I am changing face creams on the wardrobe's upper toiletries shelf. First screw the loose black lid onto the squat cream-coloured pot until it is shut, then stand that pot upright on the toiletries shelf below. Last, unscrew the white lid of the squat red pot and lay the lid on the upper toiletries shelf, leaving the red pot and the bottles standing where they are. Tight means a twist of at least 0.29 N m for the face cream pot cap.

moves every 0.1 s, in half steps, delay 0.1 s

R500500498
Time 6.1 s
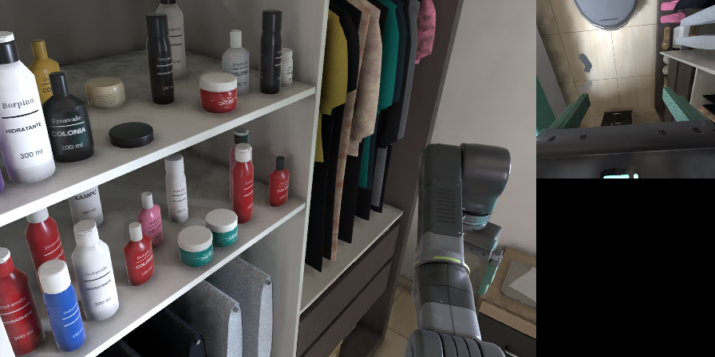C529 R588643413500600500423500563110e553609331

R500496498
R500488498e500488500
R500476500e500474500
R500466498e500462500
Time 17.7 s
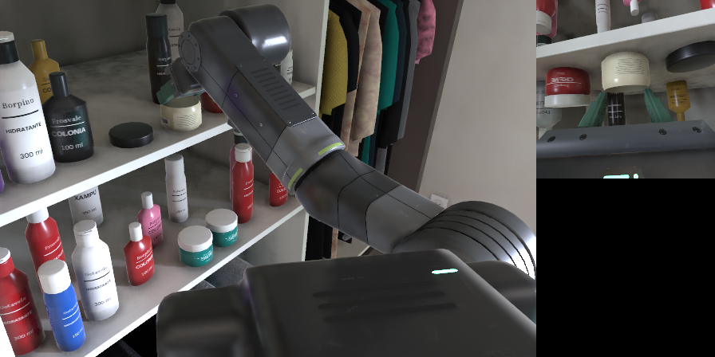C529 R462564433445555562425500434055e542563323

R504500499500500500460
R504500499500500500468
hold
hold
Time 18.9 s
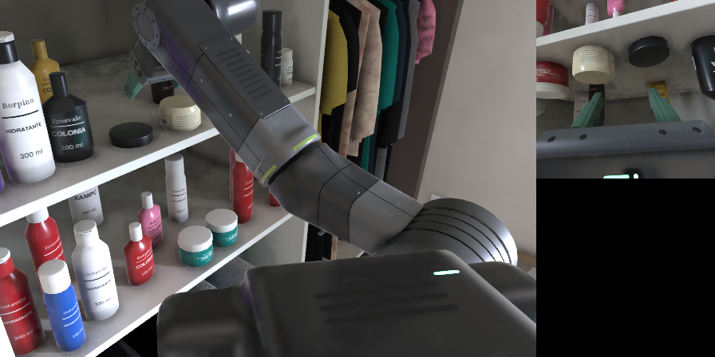C529 R453558419450564558424500435078e537563325

R478526477495502495500
R493516491
R502506498
hold
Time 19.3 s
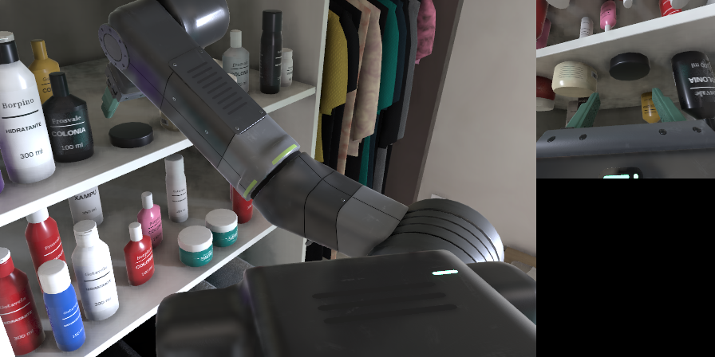C529 R448563415453568557424501436078e535563324

hold
R494518499498500500500
R486536498496500499500
R486542500
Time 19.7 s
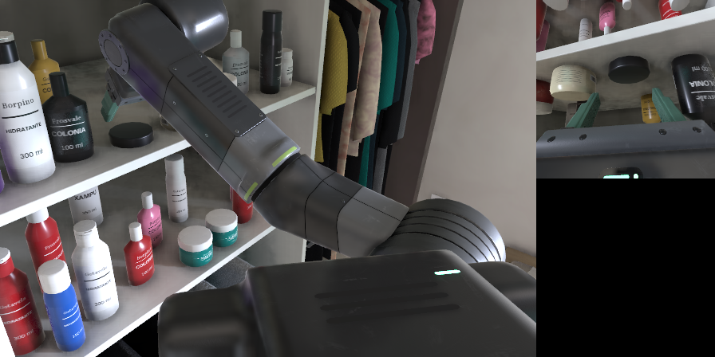C529 R447565415453568556424500436078e535563324

R490538503498502498500
R497530505
R499522504500500500500
R502510502
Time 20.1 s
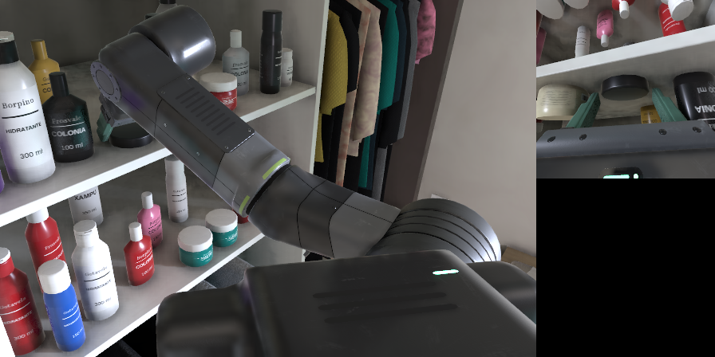C529 R444573416454570555423500436078e535563324

R504504499
hold
R502498500
R502498500500500500460
R502498500500500500460
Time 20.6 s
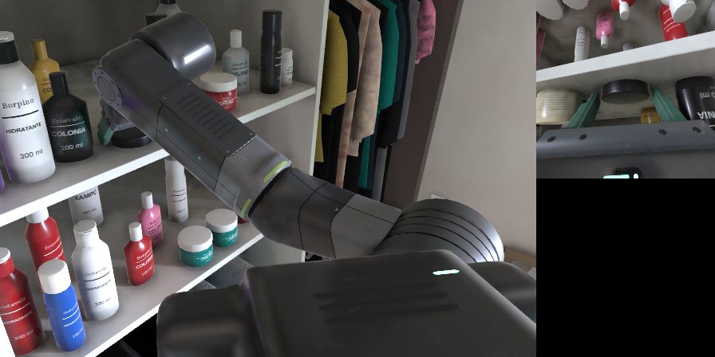C529 R444574416454570555423500436078e535563324

R504498499500500500460
R504498499500500500460
R504494499500500500490
R504474499500496500490
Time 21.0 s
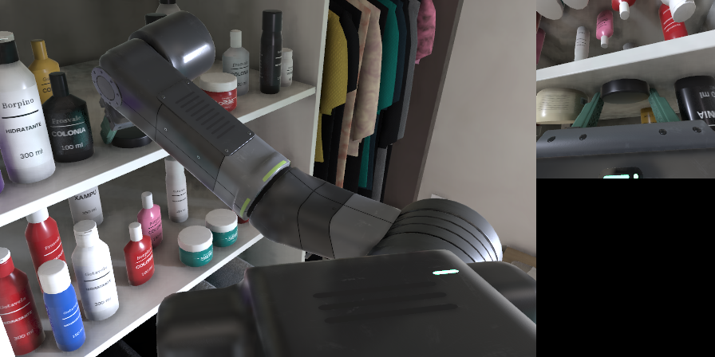C529 R444574416454570555423500436067e535563324

R508450501500492502490
R517430506502482502500
R528422510502468502500
R535434517500458502500
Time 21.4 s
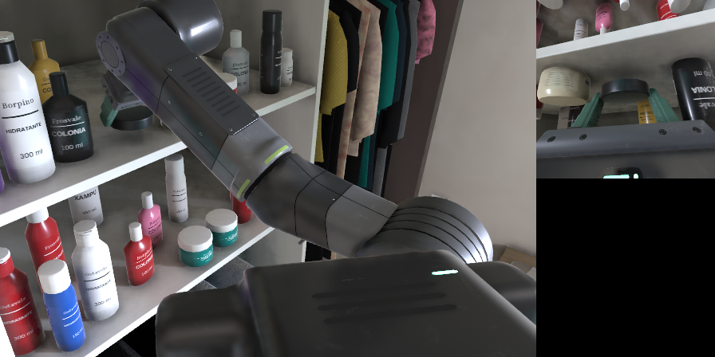C529 R446562417448569551430501428067e533564328

R538454525500452502500
R536474527501448504500
R532488526501448504500
R530498522503452504500
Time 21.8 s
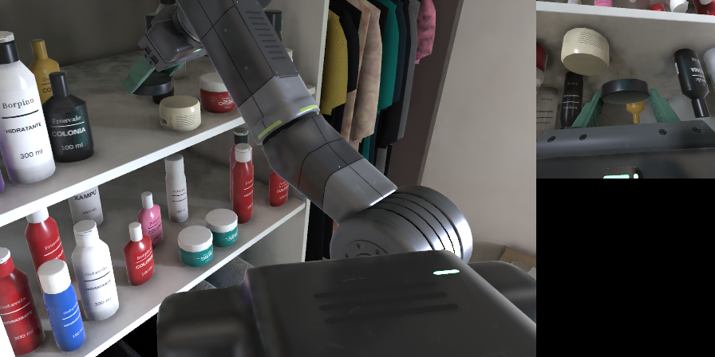C529 R453554421434568532456500410067e531565335

R525506520502456502500
R523512519500460502500
R519516519498464502500
R517516516498470502500
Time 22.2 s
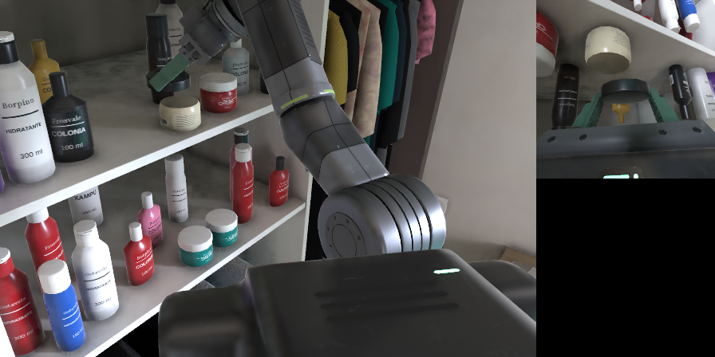C529 R458555426426567509489501401067e530569348

R512516512500474502500
R509514509500480502500
R509512507500484500500
R507506503
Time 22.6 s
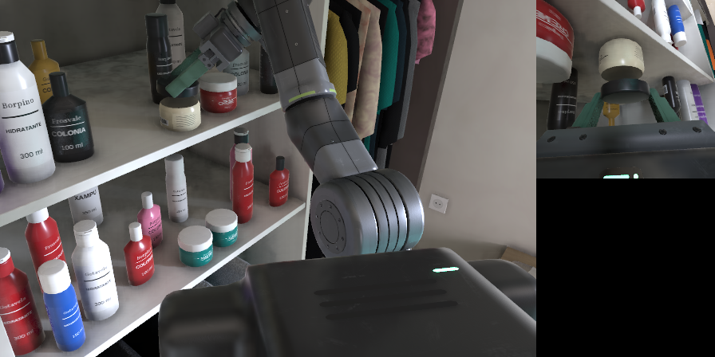C529 R461559430425566493510501401067e528574360

hold
hold
hold
hold
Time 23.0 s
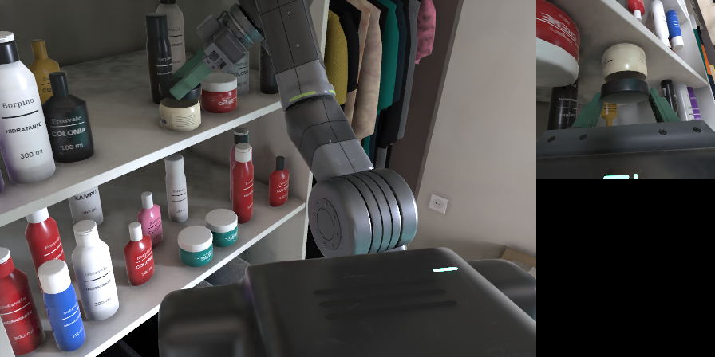C529 R461560430425566491513501401067e528574361

hold
R499498496
hold
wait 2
R504506497499500496500
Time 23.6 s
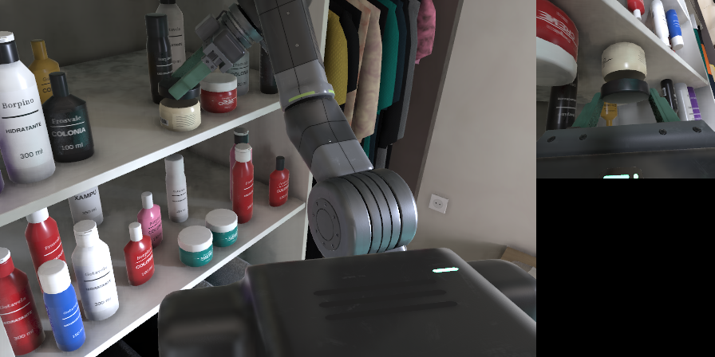C529 R461560430425566491512501401067e528574361

R506510497501500492500
R504512497
R503510495501500496500
R503508495
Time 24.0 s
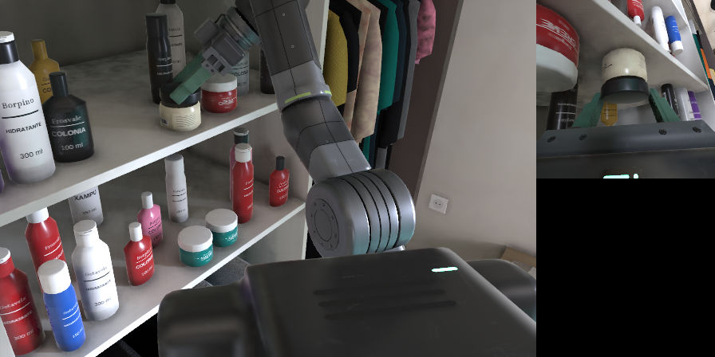C529 R461562430428569491513500401067e527574361

R502504498
R498506500500500498500
R496510503
R494510501500500498500
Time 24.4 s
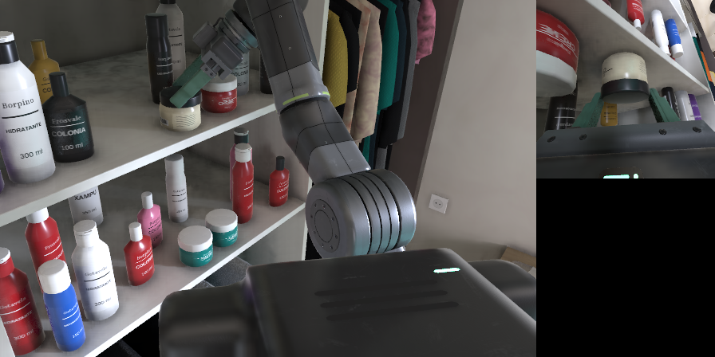C529 R461563430429570491513501401068e527574360

R497514505499502496500
R495516505499512496500
R495516507500526498500
R497518507499538496500
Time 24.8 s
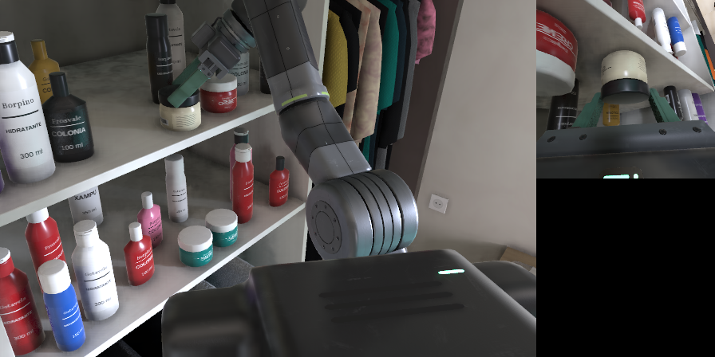C529 R460563430429570496506501400067e527574359

R497518507499546496500
R497518507499550496500
R497518507497550496500
R497518507497550496500
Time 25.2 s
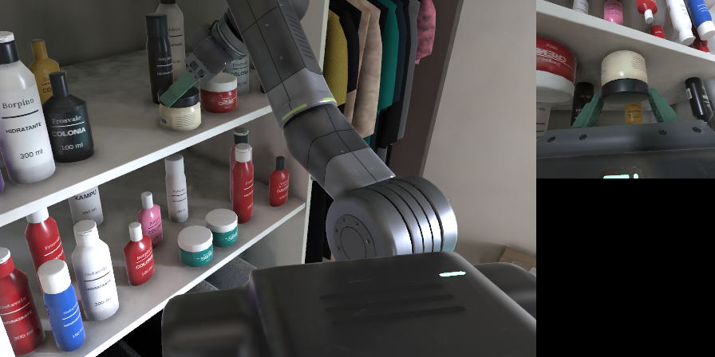C529 R460563431431570520472501404067e531568345

R499518506497550496500
R499518506497550496500
R499518506497550496500
R499518506498550498500
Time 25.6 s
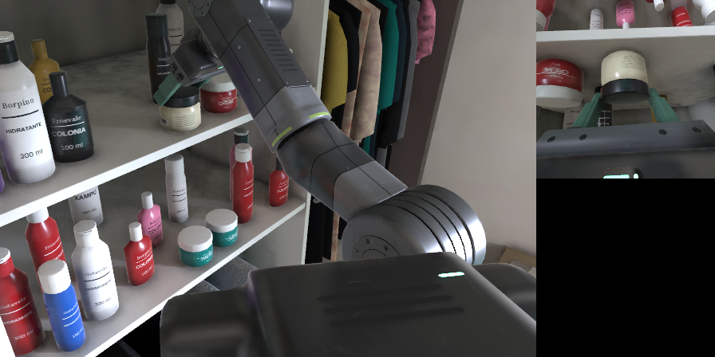C529 R461563432444570544439501421067e534565335

R499518506498550498500
R499518504495550497500
R499518504496550499500
R501518504496550499500
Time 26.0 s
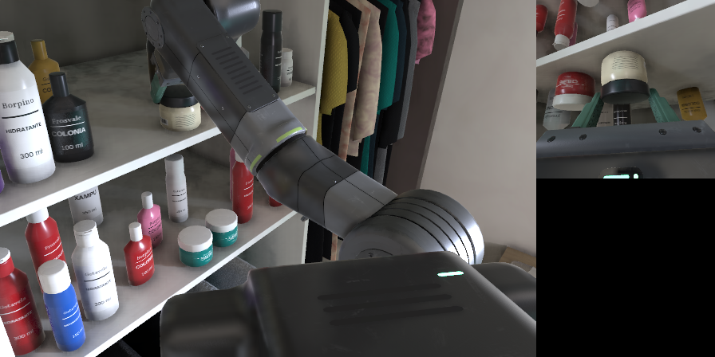C529 R461563432464570562414500449067e532564331

R501518504496550499500
R501518504496550499500
R501518504496552499500
R501518504496552501500
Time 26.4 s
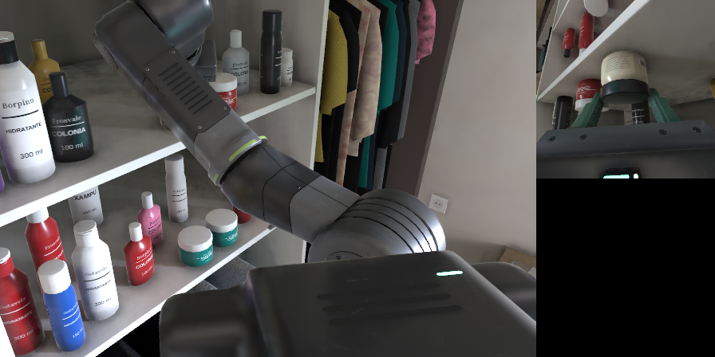C529 R462563432493570571401500490067e522567334

R501518504496548501500
R499518504496542501500
R498516502496532501500
R500512500498518500500
